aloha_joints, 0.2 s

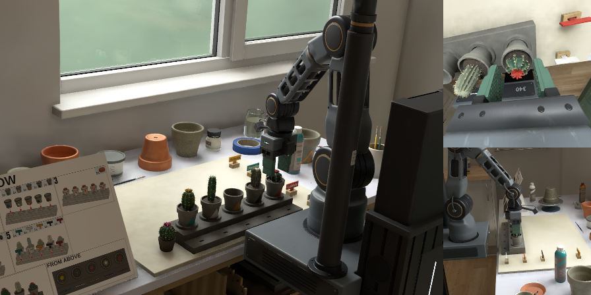R joints 13 1 140 0 39 -13, 334 -62 133, -1 0 -100, 2 -100 0, 50. Torso joints 434. Base. Camera -859 1238 846, 69 -63 -35, -65 -75 7
[0.221, 0.021, 2.440, -0.002, 0.689, -0.235, 0.53, 0.434, 0.000, 0.000, 0.000]

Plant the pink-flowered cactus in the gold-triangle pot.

[0.158, -0.093, 2.413, -0.002, 0.830, -0.217, 0.58, 0.434, 0.000, 0.000, 0.000]
